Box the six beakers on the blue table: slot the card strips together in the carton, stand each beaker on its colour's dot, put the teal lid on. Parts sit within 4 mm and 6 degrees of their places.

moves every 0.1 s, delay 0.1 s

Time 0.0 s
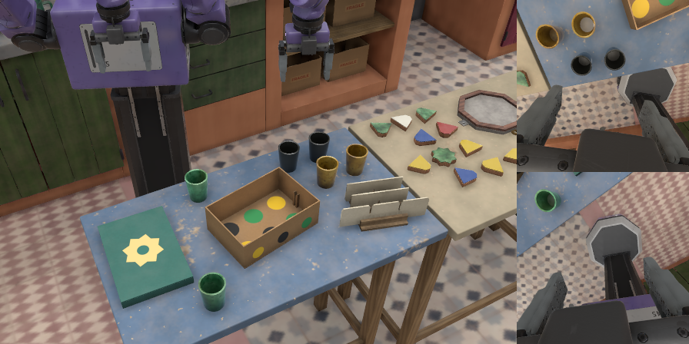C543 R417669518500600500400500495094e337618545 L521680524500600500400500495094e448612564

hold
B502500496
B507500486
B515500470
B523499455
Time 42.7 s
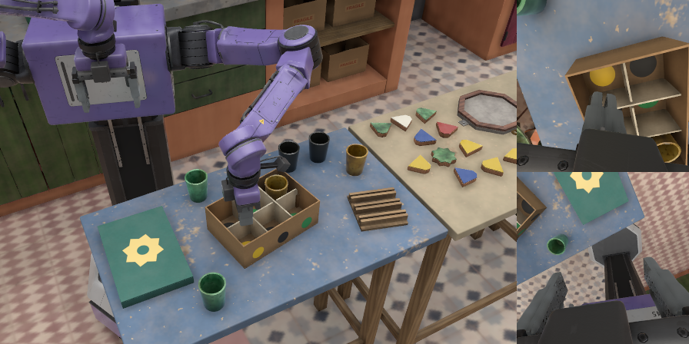C543 R415669482500600500401500487094e334618502 L484726448500600501476499597004e518662527

L474504446499474500500e462497451
L474504446499475500500e459500453
L474503446499476500500e456505455
L475504447499478500500
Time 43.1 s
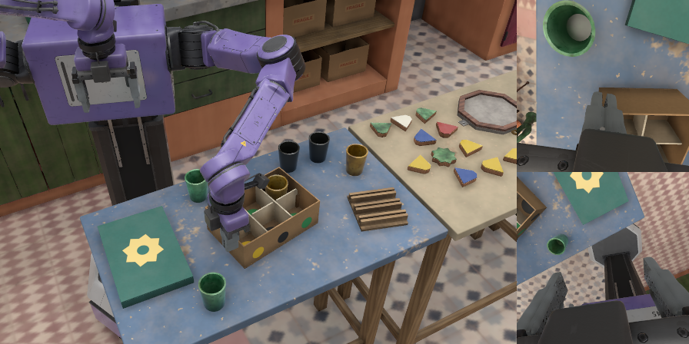C543 R415669482500600500401500487094e334618502 L475727432500600501450499587004e506660511

L477503453499483500500
L481503461499489500500
L487502474
L493501484
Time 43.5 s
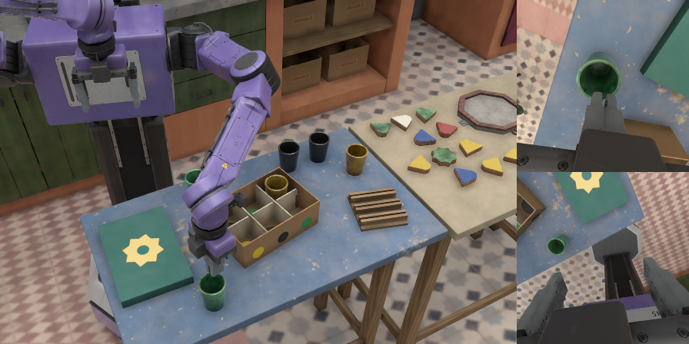C543 R415669482500600500401500487094e334618502 L469728419500600501436499577004e491662498

hold
hold
L500500499
hold
hold
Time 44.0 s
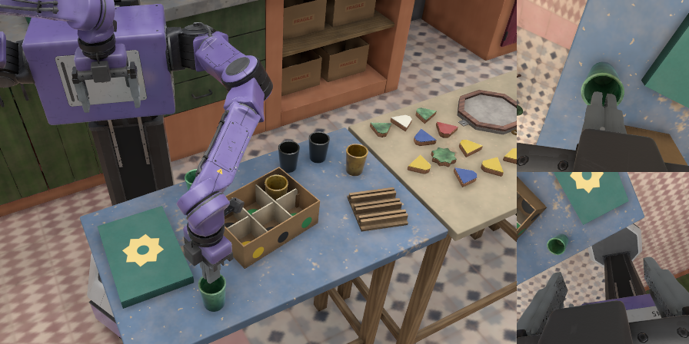C543 R416669482500600500401500487094e334618502 L467729414500600500435500576004e487664496

L500503500
L500508500
L501515500
L500521500
L501522500
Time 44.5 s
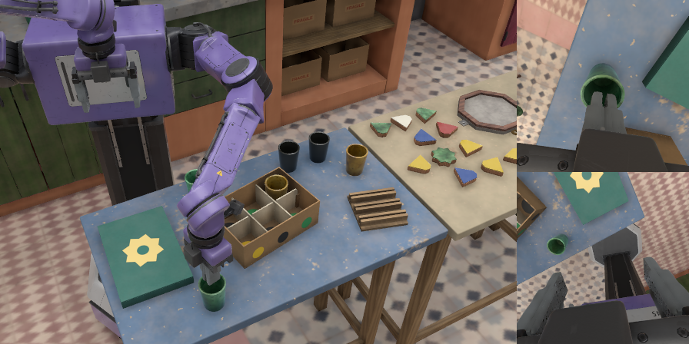C543 R415669482500600500401500487094e334618502 L467730414500600500435500576004e487664495

L500519500
L500512500
L500507500500500500518
L500504500
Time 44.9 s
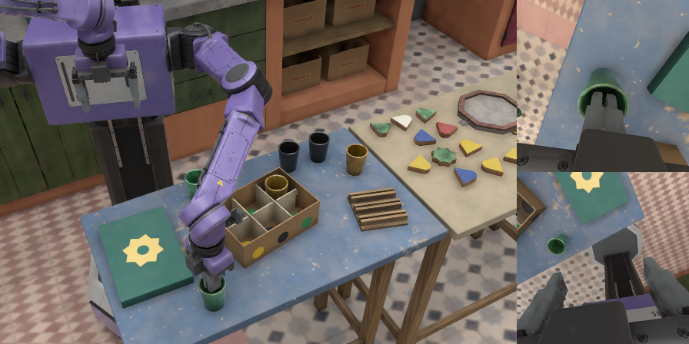C543 R415669482500600500401500487094e334618502 L467736414500600500435500576004e487667495

hold
hold
L500500500
L500493501
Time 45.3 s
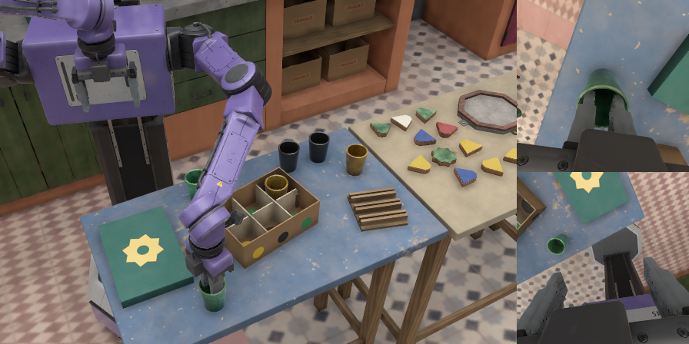C543 R415669482500600500401500487094e334618502 L467737414500600500435500576020e486667495

L501482502500499500500
L504464505500495500500e508484508
L509450512500492500500e514476513
L518445523500489500500e526471524
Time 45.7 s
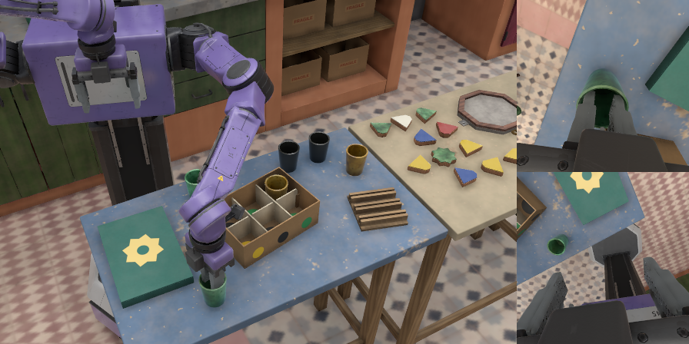C543 R416669481500600500401500487094e334618502 L468731415500600500433500574020e487665496

L528451535500488500500e536469534
L537464545500487500500e545475543
L542478552500486500500e549483550
L545489557501486500500
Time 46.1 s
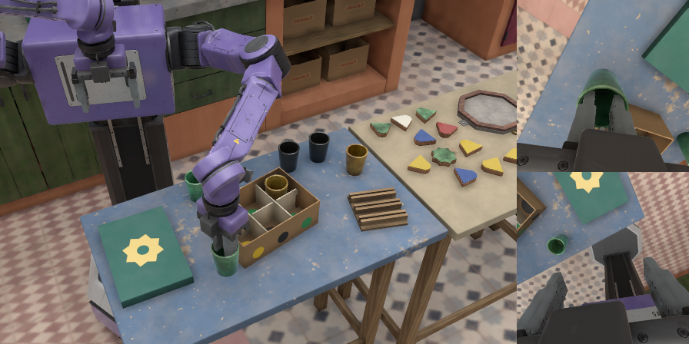C543 R415669482500600500401500487094e334618502 L476717425500600499424501565020e497656504

L546496559501487500500
L546498559501487500500
L546500559501487500500
L545500559501486501500e535516561
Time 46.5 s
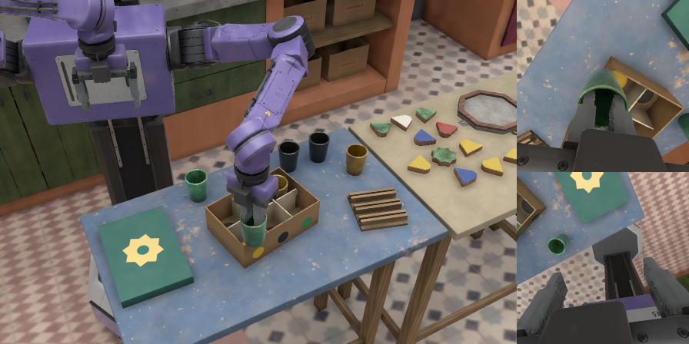C543 R416669482500600500401500487094e334618502 L491715443500600499416501554020e512654521

L545501559501487500500e532525562
L545500558501487500500e527529562
L543500556501489500500
L536500547501492500500
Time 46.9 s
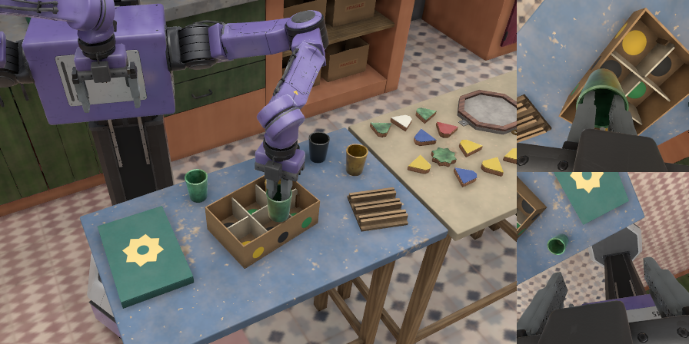C543 R416669482500600500401500487094e334618502 L505715461500600499409500541020e522660541

L528501537501495500500
L519501524
L511500514
L506500507
